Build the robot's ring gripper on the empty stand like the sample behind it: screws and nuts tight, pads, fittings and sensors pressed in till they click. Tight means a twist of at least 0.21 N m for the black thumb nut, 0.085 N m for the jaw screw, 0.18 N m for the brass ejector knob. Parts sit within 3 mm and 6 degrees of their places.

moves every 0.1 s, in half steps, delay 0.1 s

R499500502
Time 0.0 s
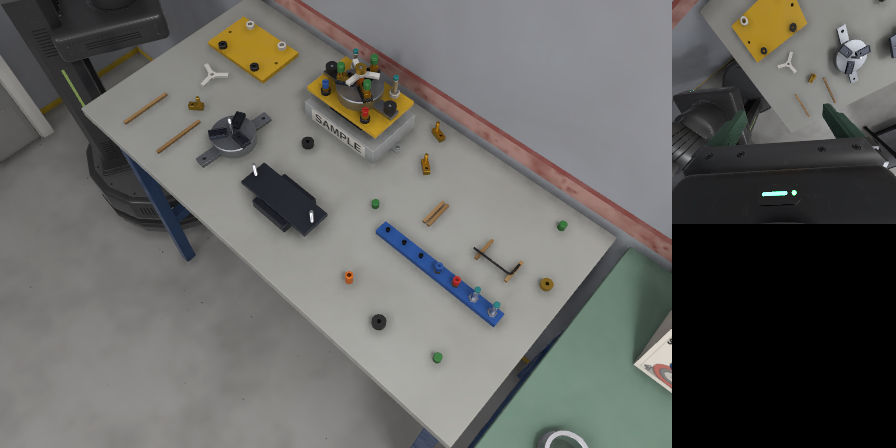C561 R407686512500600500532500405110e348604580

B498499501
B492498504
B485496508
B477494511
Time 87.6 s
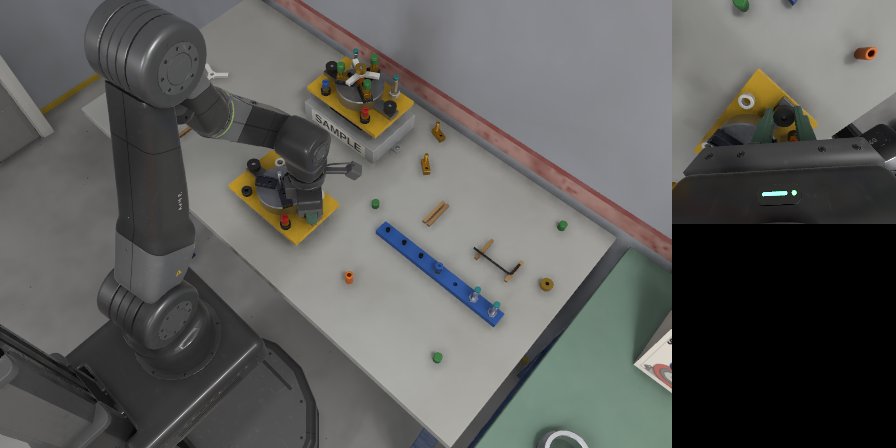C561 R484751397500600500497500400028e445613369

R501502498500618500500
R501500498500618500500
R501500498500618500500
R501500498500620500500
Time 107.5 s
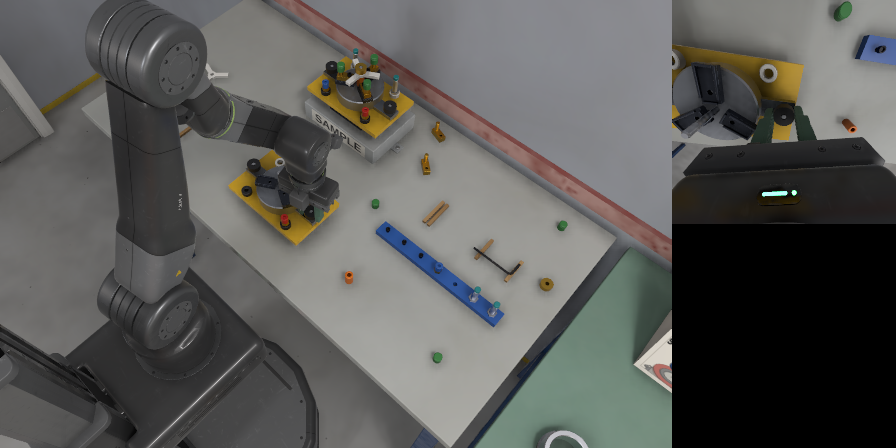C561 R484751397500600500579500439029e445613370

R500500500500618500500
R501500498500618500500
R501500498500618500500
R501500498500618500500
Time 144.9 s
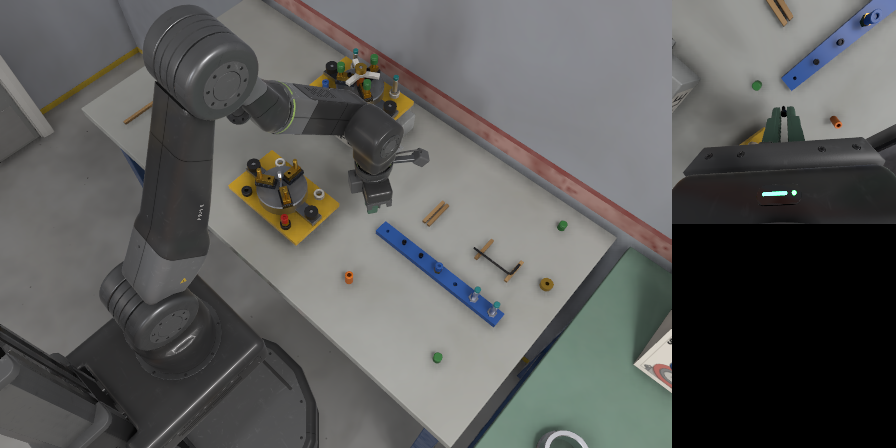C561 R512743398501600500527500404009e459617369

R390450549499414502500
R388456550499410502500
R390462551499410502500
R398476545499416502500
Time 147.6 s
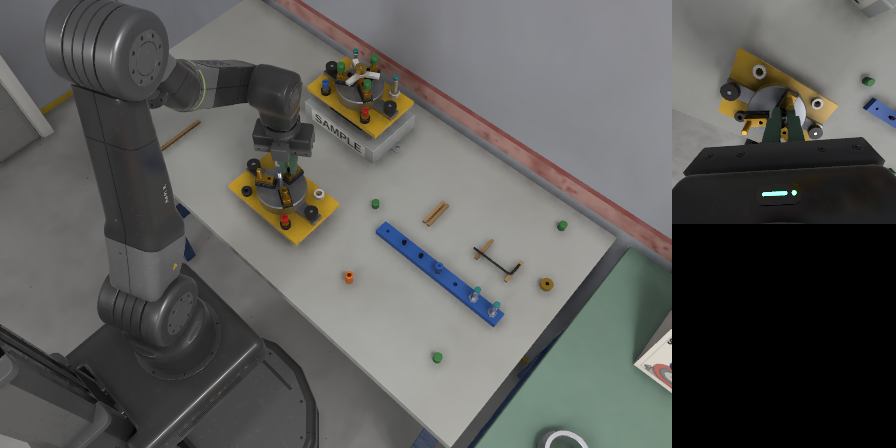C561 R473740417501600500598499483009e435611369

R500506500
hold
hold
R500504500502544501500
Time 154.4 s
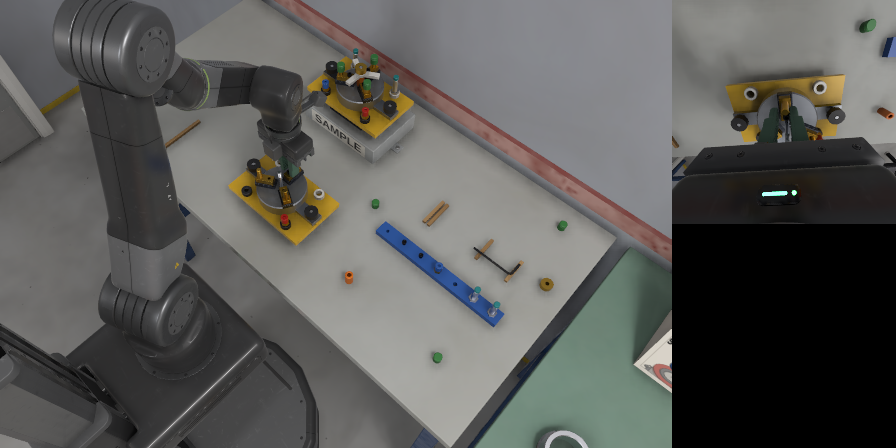C561 R473741418500600500572500430016e436612372

R503498480
R520498499
R525500518
R513500522
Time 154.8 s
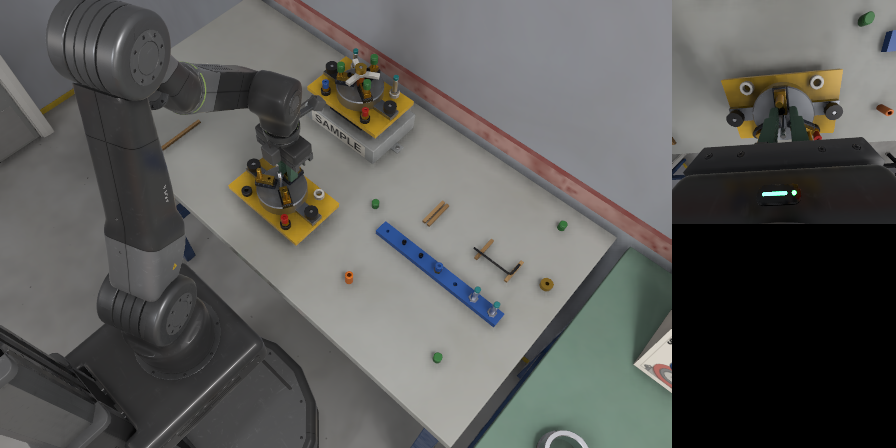C561 R473741416500600501572501430015e436611370

R494500517
R477498498
R473498480
R484498475
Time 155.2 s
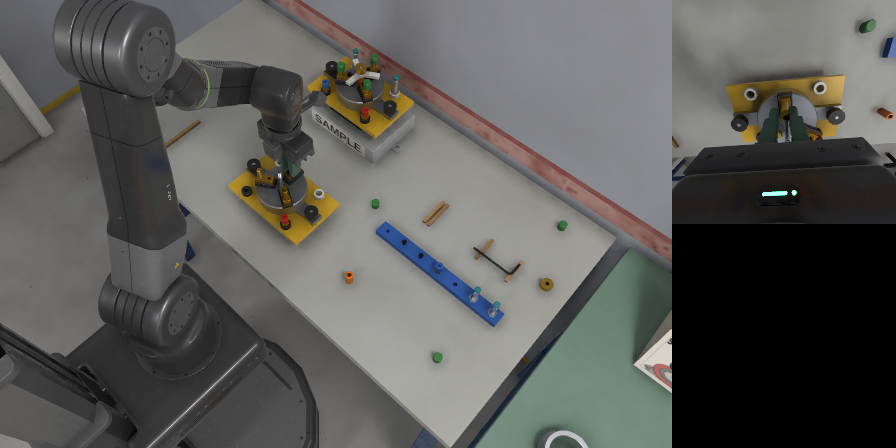C561 R473741418500600500572500430015e436612372

R503498480
R522498499
R525500518
R513500522
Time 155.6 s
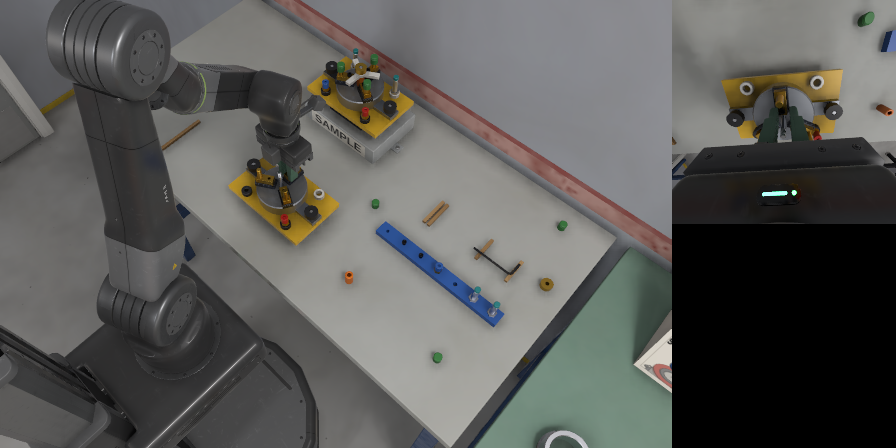C561 R473741416500600501572500430015e436611370

R494500517
R477498498
R473498480
R486498475
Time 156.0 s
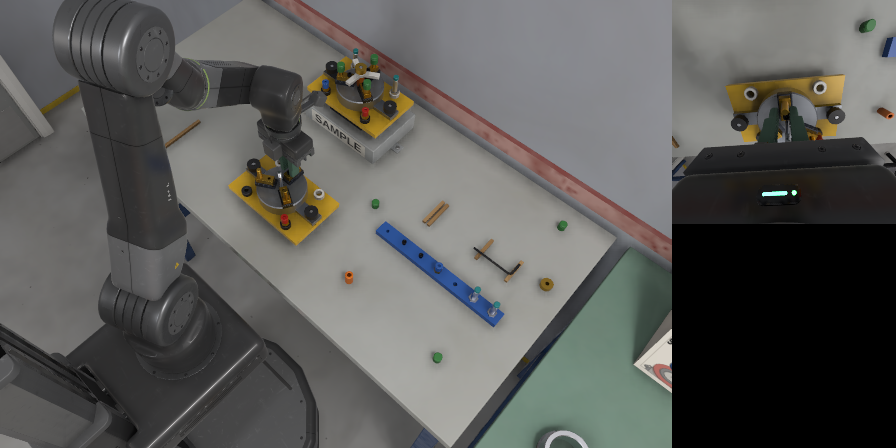C561 R473741418500600500572500430016e436612371

R504498482
R520500499
R526500516
R522500515
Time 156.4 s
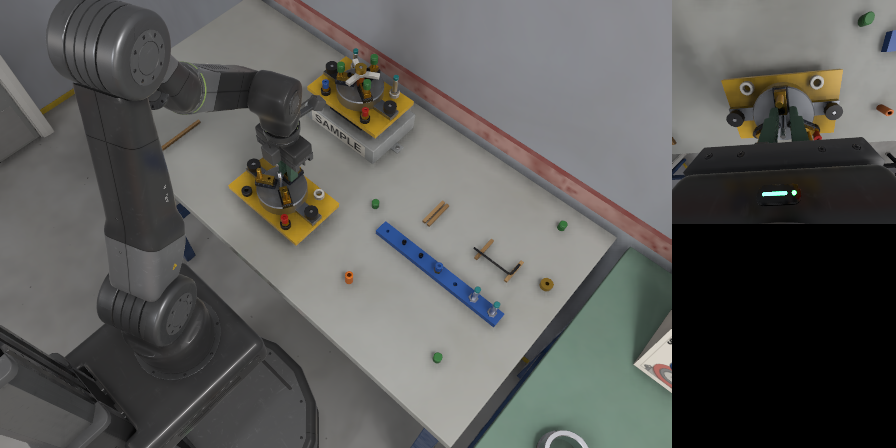C561 R473741416500600501572501430015e436611370

hold
hold
hold
R496498505
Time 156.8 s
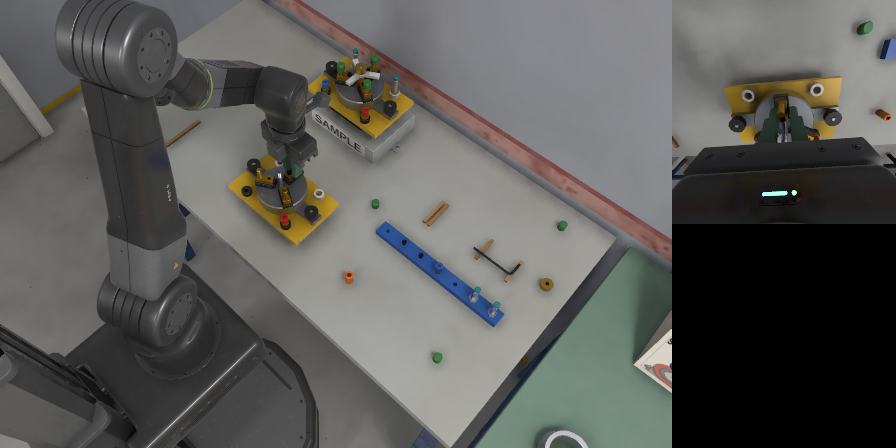C561 R475741418499600500572501430015e437612372

R486498510
R478500496
R475500480
R486500475
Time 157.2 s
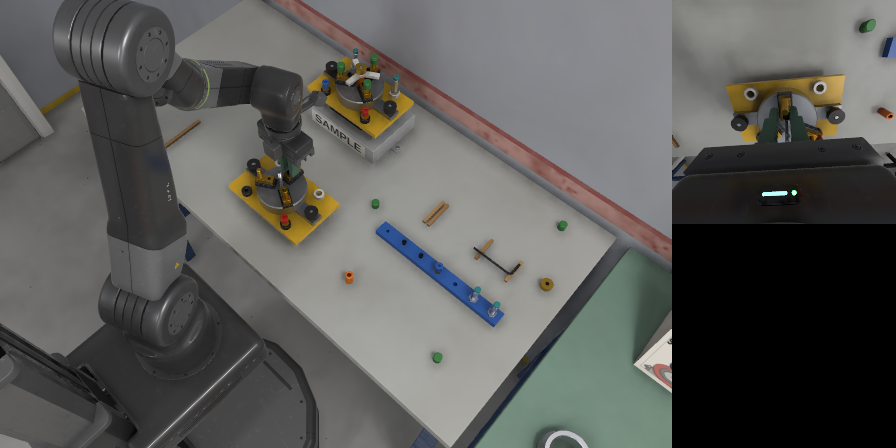C561 R473741418500600500572500430015e436612371

R503498480
R520498499
R525498518
R513500522
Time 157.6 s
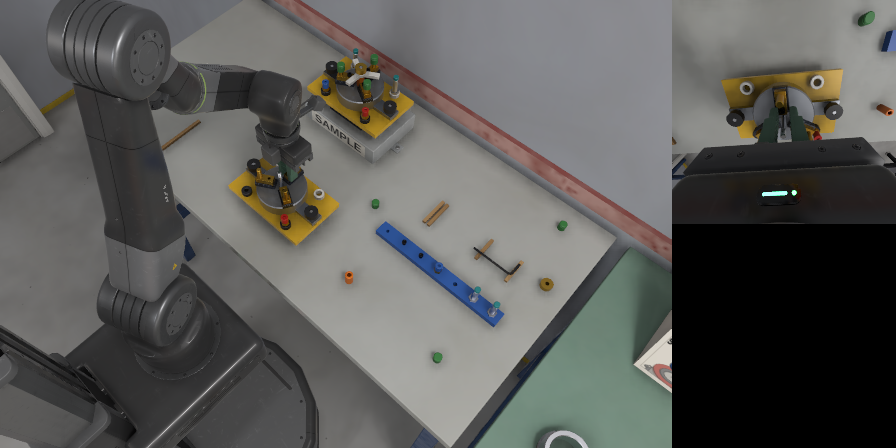C561 R473741416500600500572501430015e436611370

R496500518
R479500499
R475498482
R483498483
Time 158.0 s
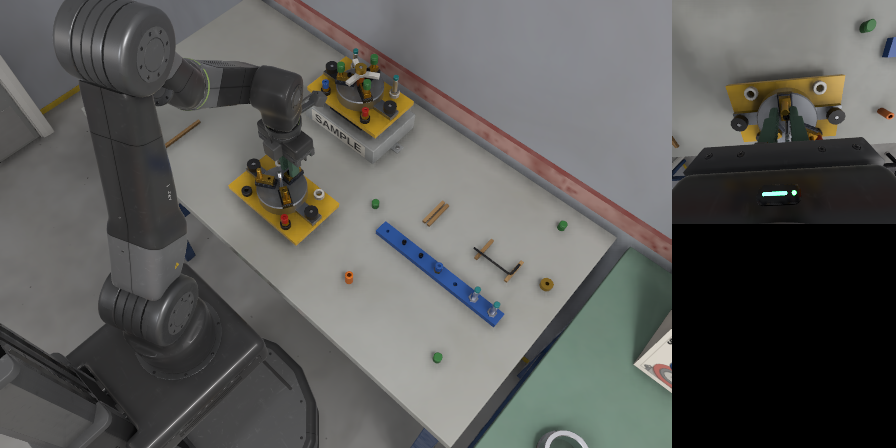C561 R473741418500600500572500430016e436612372

R497498490500494500500
R505500498500466500500
R506500500500434500500
R506500502500420500500
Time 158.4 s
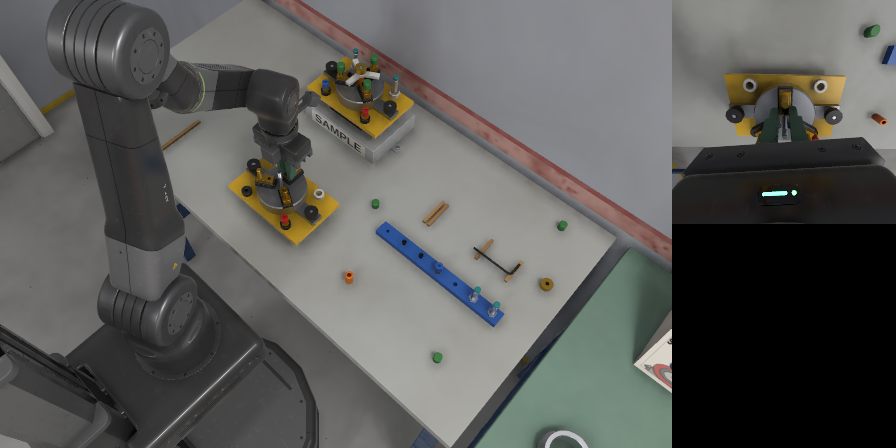C561 R472741416500600500583500444015e435611370

R504500501500426500486
R502500501500454500500
hold
hold
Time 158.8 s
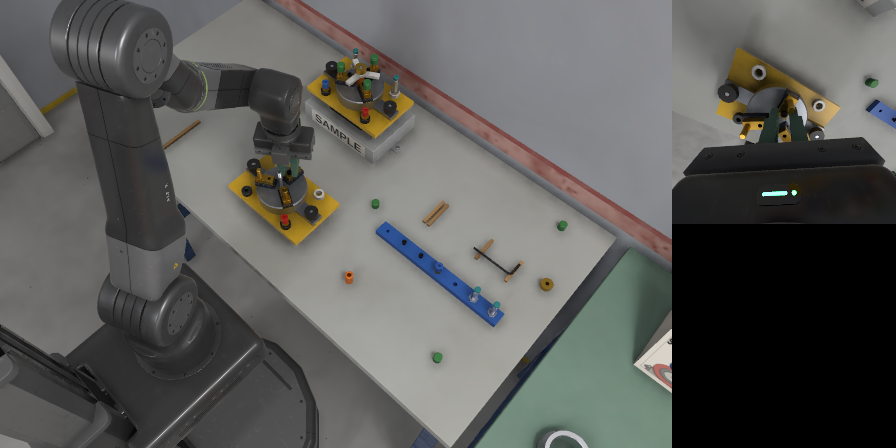C561 R473741417500600500599500484010e436611371

hold
R500498500500500500500
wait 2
R501498498500544500500
R501498498500582500500
R501498498502564501500
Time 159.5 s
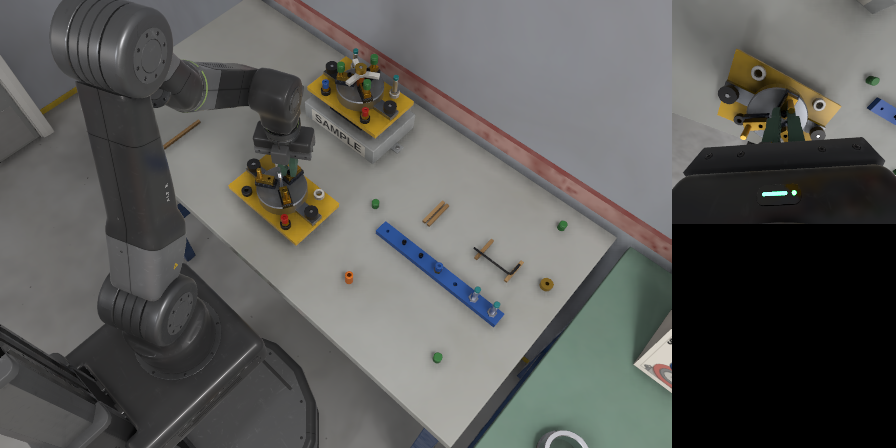C561 R473741417500600500596500472009e436611371

hold
R499498497500504500500
hold
hold
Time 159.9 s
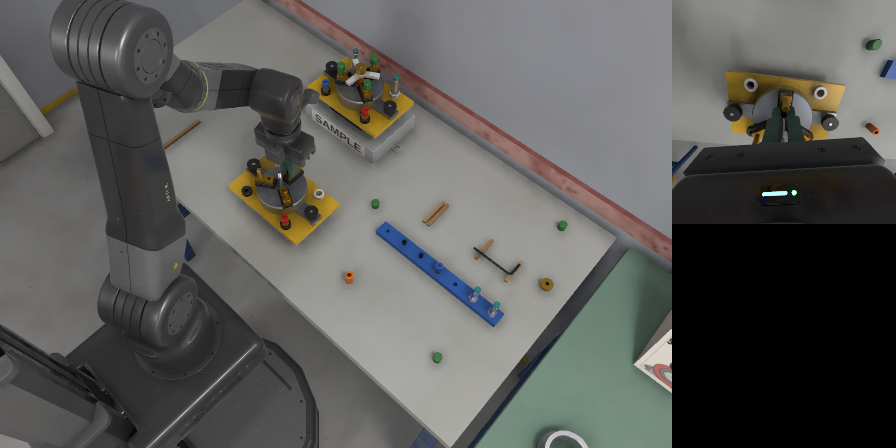C561 R473741417500600501584500446008e436611371

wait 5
R499498497500546500500
R499498497500584500500
R499498497500564500500
hold
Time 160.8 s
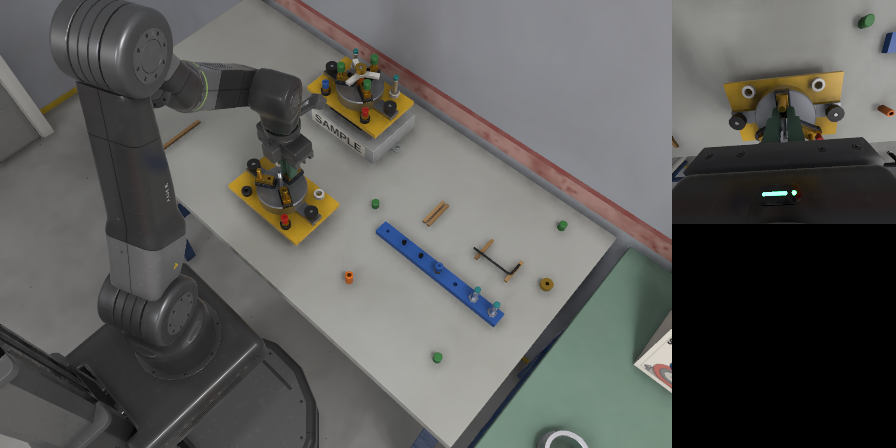C561 R473741417500600500565500424009e436611371

hold
hold
R499498497500500500510
R499498497500500500506
hold
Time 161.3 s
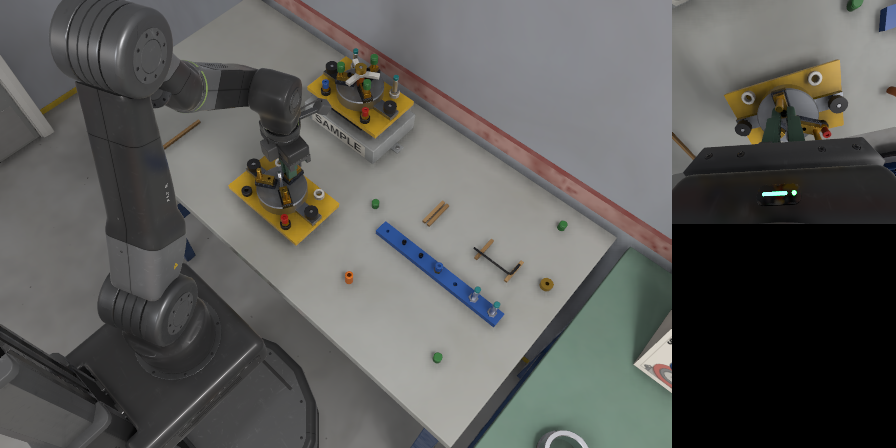C561 R473741417500600500557500418009e436611371

hold
hold
hold
R501490498
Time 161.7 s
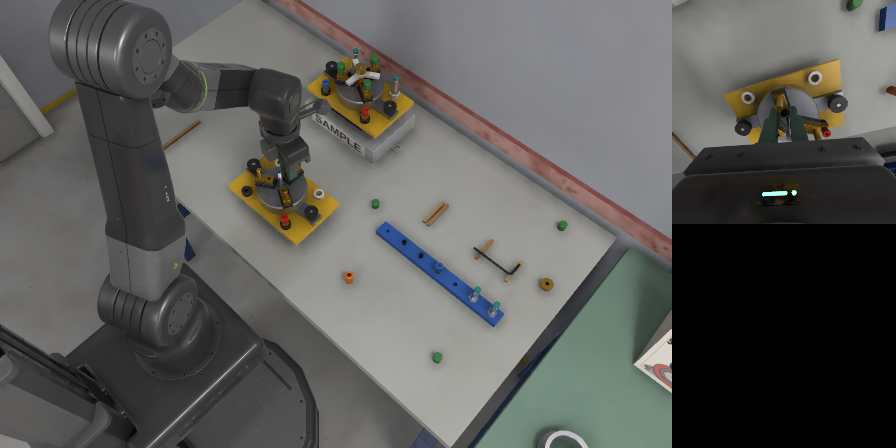C561 R473741417500600500557500418015e436611370

R501474498
R517452489
R545434476500496500500
R575440459500492500507
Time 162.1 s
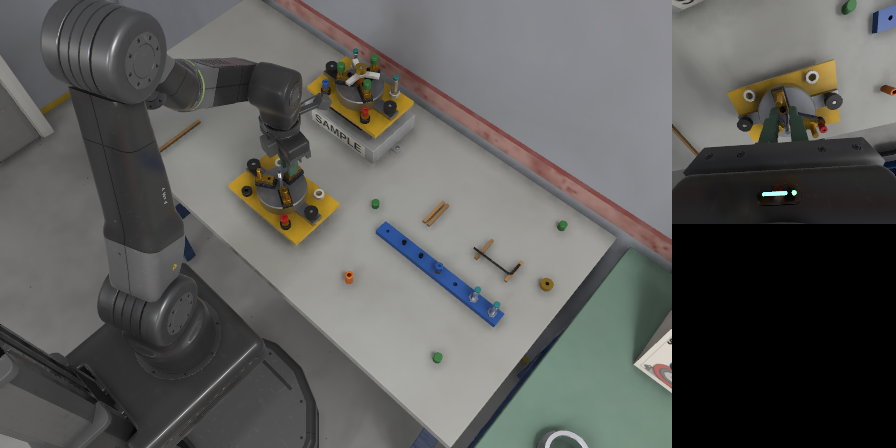C561 R474736416500600500557500418015e435610366

R597464446500490500500
R610488438500490500500
R615504438500490500500
R617516439500488500500
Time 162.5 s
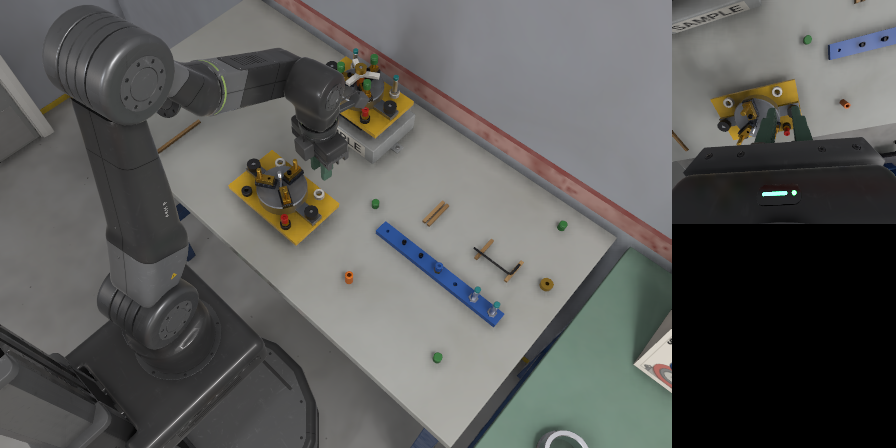C561 R493727406500600501562501421022e440609360

R614526440498488499500
R610538440499490497500
R602552442499490497500
R586568451499492497500
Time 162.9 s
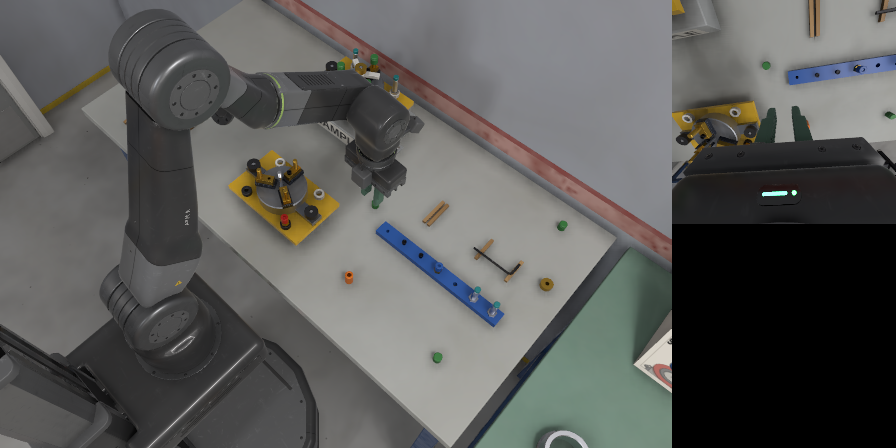C561 R518732393499600501568501427022e455613362

R564580464498494499500
R537574480
R516554491501498498500
R503530497
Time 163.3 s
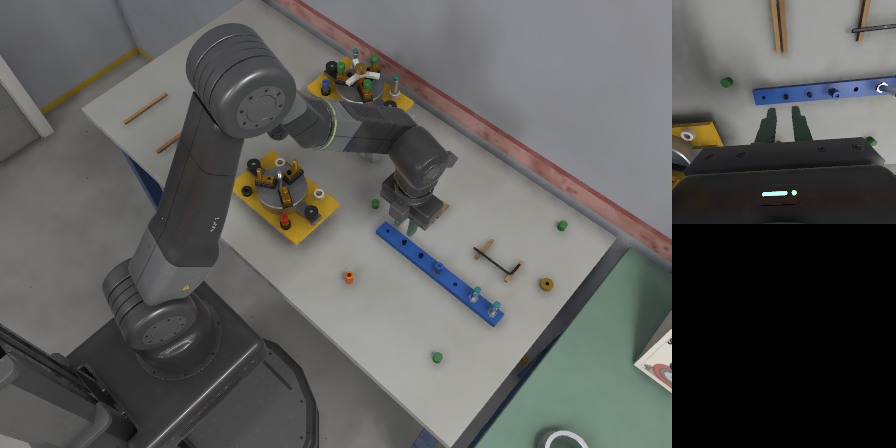C561 R532748385499600500571501430022e471622366

hold
hold
hold
hold
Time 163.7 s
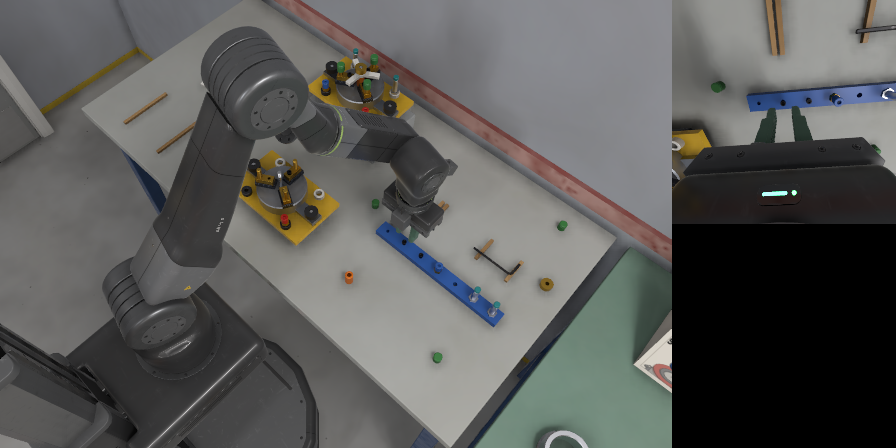C561 R533752385500600501572501430022e474624367

hold
R497500501
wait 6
R496508499498500499500
R496518499
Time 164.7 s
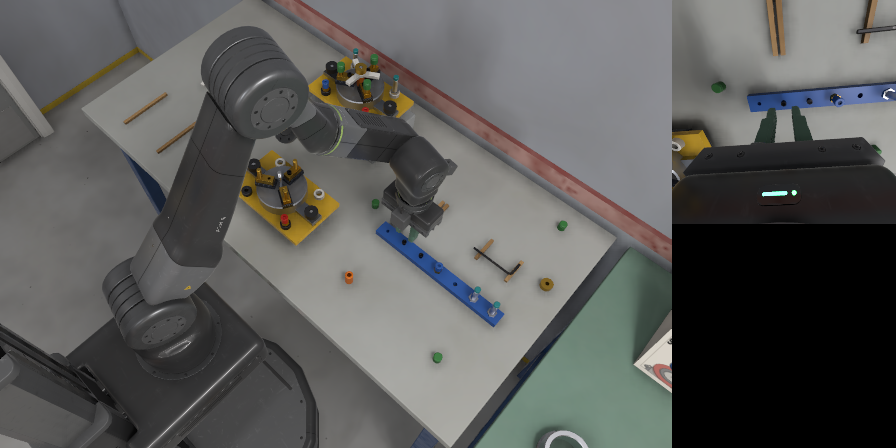C561 R533752385500600501572501430022e474624367

R496534500
R498542499
R498534499
R498520499
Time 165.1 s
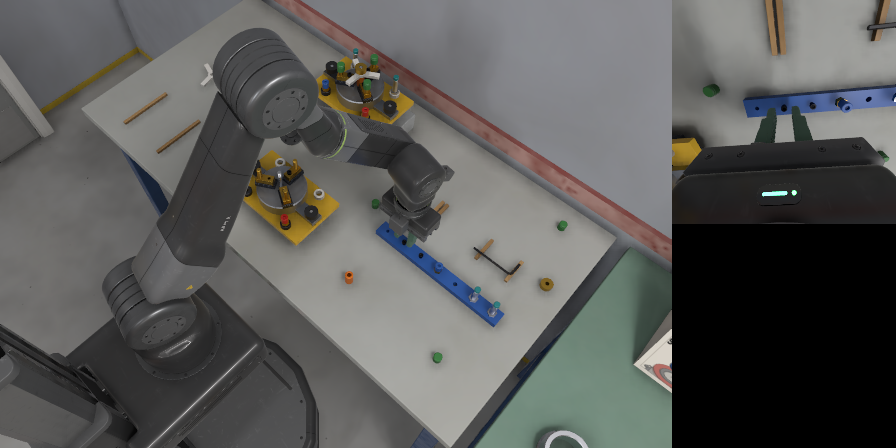C561 R533758385500600500572500430022e477627370

R496508499
hold
hold
R498498499501498498478
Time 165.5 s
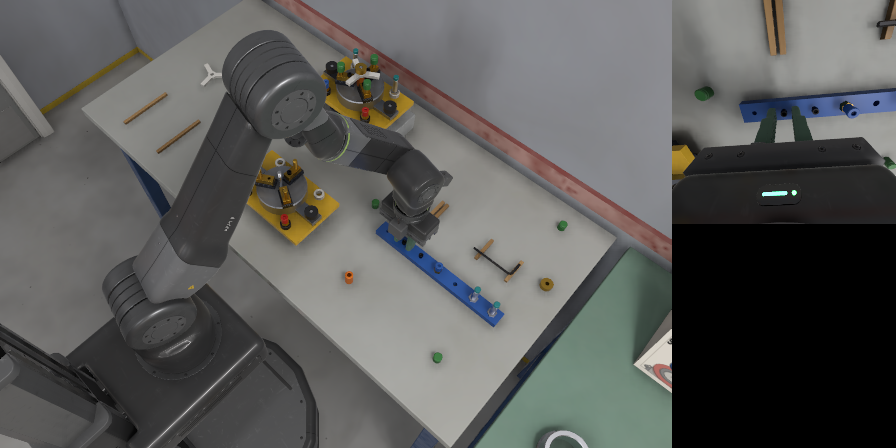C561 R532761385500600500572500430022e479628371

hold
R498498499500500500500
hold
hold
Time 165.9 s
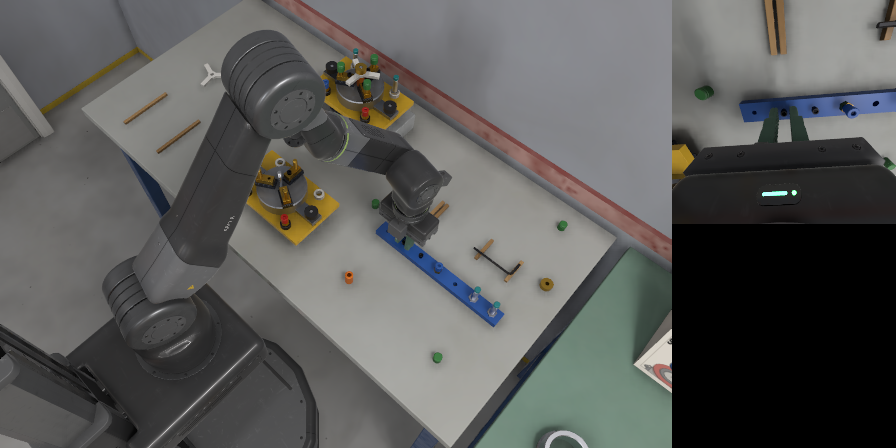C561 R532761385500600500572500431009e479628371

hold
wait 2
R498486499
R497474501
R490466505500502500500
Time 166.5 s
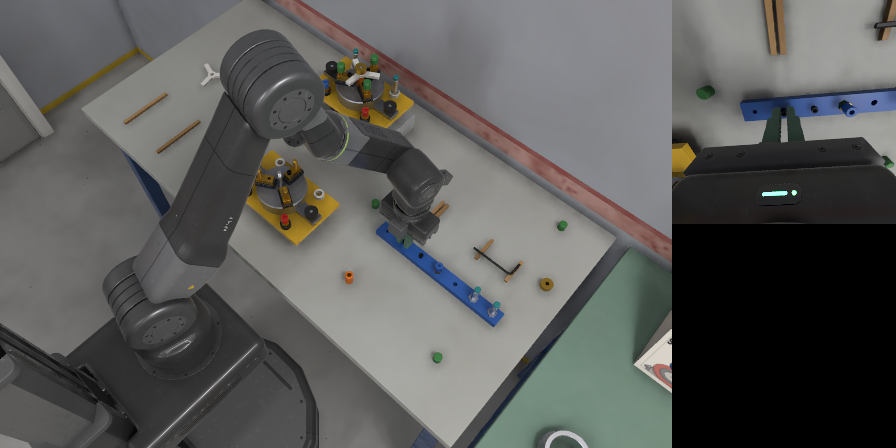C561 R532760385500600500572500431008e478628370

R478466509500504500500
R451460518500508500500
R428450527500512500500
R413444534500516500500
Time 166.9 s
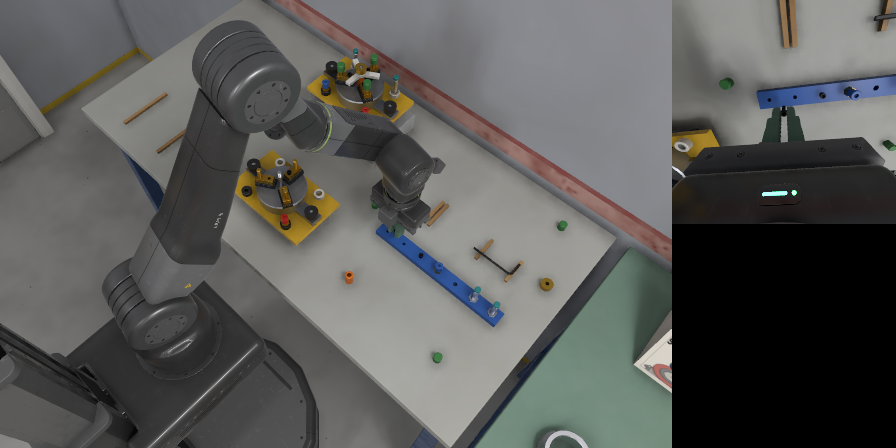C561 R525752388500600500569500427008e471623369

R405442537500518500500
R402442540499518502500
R400442540499518502500
R401444538500518500500
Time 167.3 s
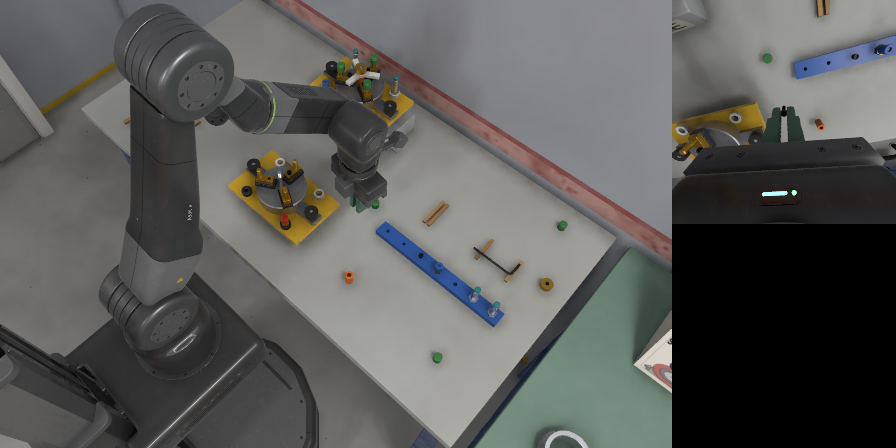C561 R505739396500600499559499419008e453614366

R401444538502518501500
R400448540501518503500
R397456541501518503500
R395468542499520502500
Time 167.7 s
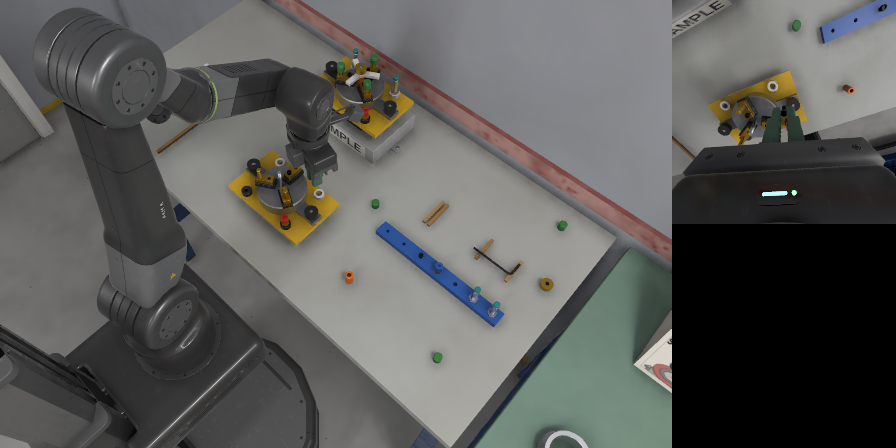C561 R484728405501600500547499412008e436608358

R396482540499520502500
R415512535501516503500
R442538525502510501500
R470544512
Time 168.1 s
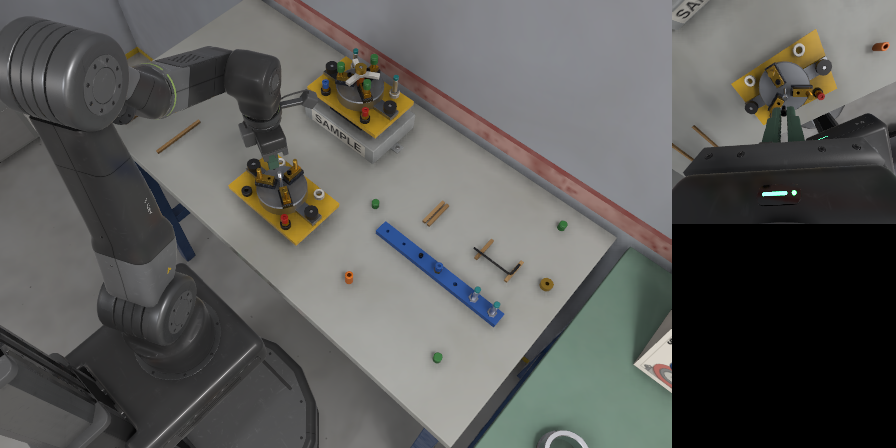C561 R464727413501600500536499407008e428606355

R488532504
R498516499
R500504500500502500500
hold
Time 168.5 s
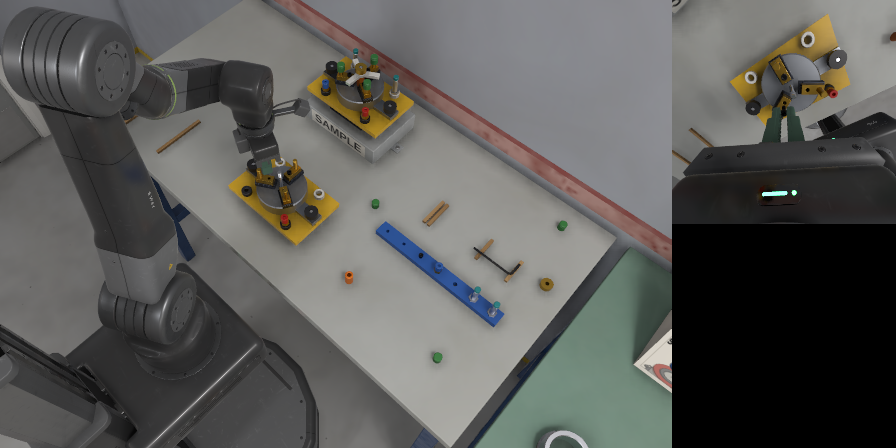C561 R462733414500600500535500406008e428607360

hold
R501500498
hold
R501500498
R503500497
hold
R501500498
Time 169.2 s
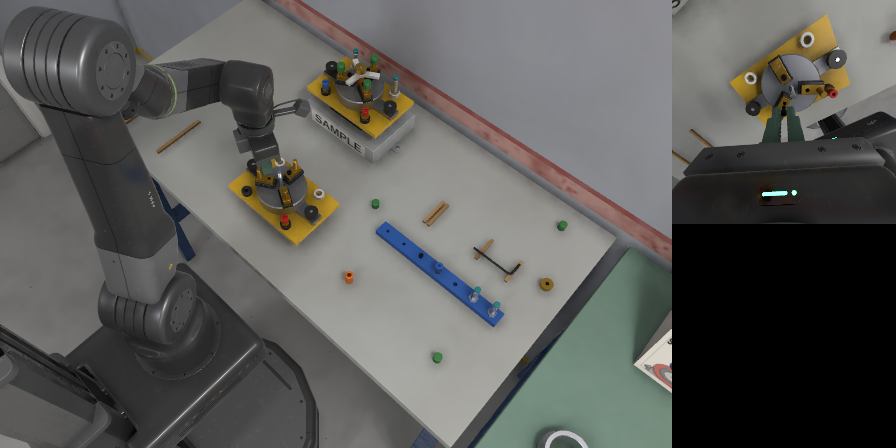C561 R462733414501600499534499406008e429607360

hold
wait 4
R501508498502500501500
R499518497
R499520497
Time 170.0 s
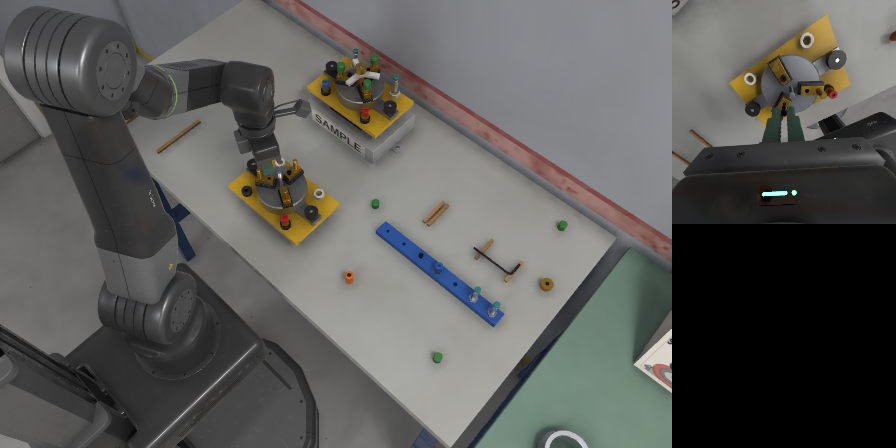C561 R462734414500600500534500406008e429607361

R500516500
R500510500
hold
hold
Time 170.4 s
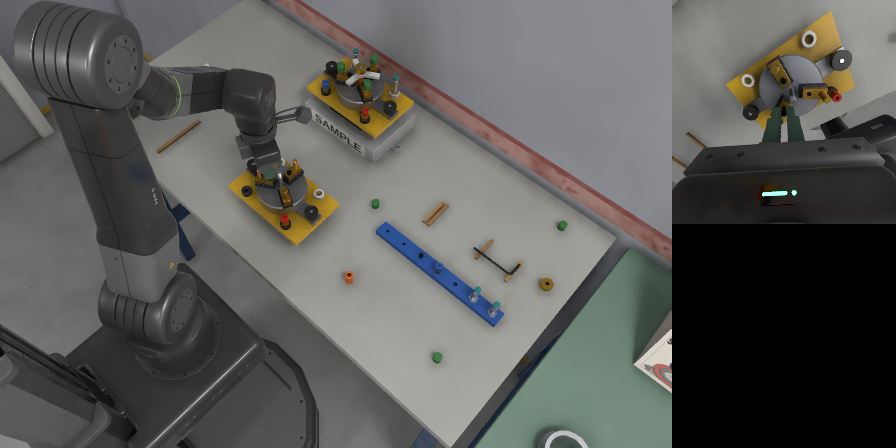C561 R462738414500600500534500406008e430608364

hold
hold
R501506498
R501512498
R501514498
